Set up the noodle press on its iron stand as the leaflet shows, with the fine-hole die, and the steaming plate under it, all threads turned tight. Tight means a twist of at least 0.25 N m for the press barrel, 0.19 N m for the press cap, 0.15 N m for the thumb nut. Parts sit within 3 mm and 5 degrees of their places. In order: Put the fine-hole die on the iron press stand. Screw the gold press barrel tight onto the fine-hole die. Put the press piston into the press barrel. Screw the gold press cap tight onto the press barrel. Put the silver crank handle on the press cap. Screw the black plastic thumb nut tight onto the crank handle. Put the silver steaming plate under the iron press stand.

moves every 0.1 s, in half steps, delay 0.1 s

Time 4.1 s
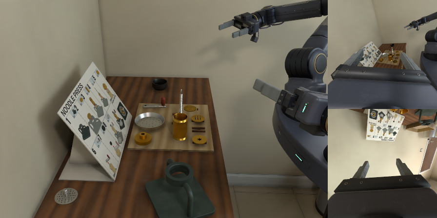C529 R561590570414520454549514414076e678557560 L557565389460507592588531536110e638524373

R428552419555492480500
R430554420558488477500
R433554422559484475500
R435556424561480474500
R435558424559478473500
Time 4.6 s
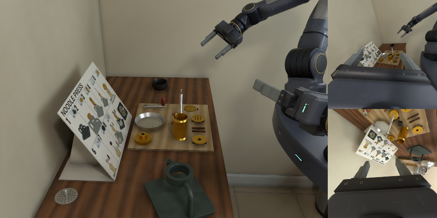C529 R542604548427558465564542435076e657537557 L557566389460507592588531536110e638524373

R435560424557476472500
R438562427554474471500
R441564431550472470500
R442566433545472472500
R441570435540474474500e355508373
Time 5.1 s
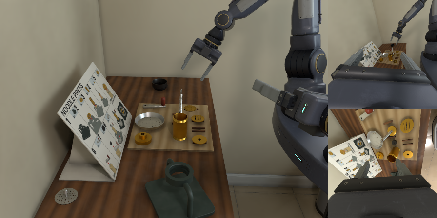C529 R524621529453588488587543477076e615520535 L557566389460507591588531536110e638524373

R447572448533478476500e372526379
R467562492522486481500
R489550541513496483500
R511528585505502481500
R523514609501500479500
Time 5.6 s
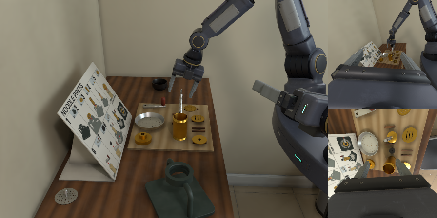C529 R514638526473596504596527498076e585525512 L557566389460507592588531536110e638524373

R531518616498492478500
R535530607497484480500
R538550598496476482500
R540566586497470484500
R537574565499470487500
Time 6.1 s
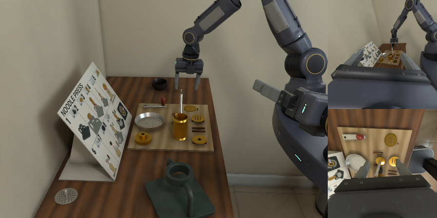C529 R523648555492600500599508511076e578532527 L557566389460507592588531536110e638524373

R533572544502474490500
R522560526503482493500
R514546514501490496500
R507524505501496498500
hold
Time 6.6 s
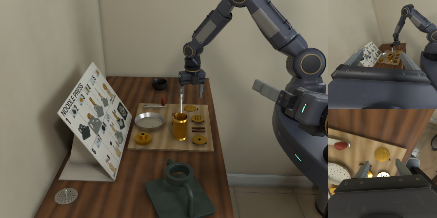C529 R529664564500600500596500529076e569543536 L557566389460507592588531536110e638524373

hold
hold
hold
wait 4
R501512503
R499530504
